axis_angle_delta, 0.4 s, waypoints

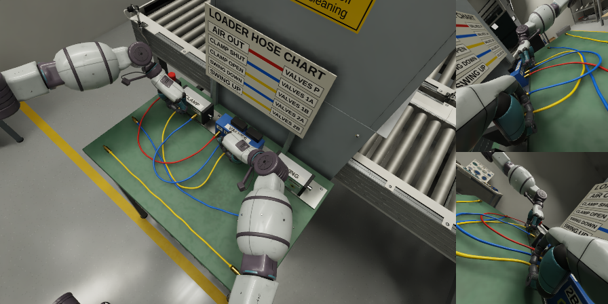R 874 -27 890, 13 39 -91, 20 89 41, 0, tips 25 47 134, 29 64 135, 9 56 78. L 882 236 892, 7 -14 -99, -22 96 -16, 0, tips 24 -50 133, 28 -64 135, 9 -56 78. Base. Camera 461 -324 1746, 42 29 -86, 65 -76 6

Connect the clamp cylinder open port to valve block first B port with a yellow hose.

right position: 1.1 -0.1 0.0; rotation: 0.07 -0.05 -1.00 0.4; gripper: 0.0; thumb: 0.1 1.8 -1.0; index: 0.2 -1.6 -1.1; middle: 0.0 0.0 0.0
left position: -0.1 0.0 0.0; rotation: -0.05 1.00 -0.04 0.5; gripper: 0.0; thumb: 0.4 -2.0 -1.2; index: 0.4 1.6 -1.1; middle: 0.0 0.0 0.0
base: 0.0 0.0 0.0
